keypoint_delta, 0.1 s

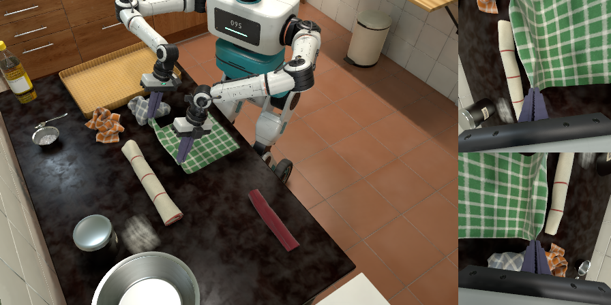R -295 1025 1052, -33 92 -21, -78 -39 -49, 2. L -167 1045 853, -34 92 -21, 78 40 48, 2. Base. Camera 1897, 0 77 64, 100 0 0

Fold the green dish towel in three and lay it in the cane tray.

R520509513487494492495495497 L517510509487493494495496499 B500500500
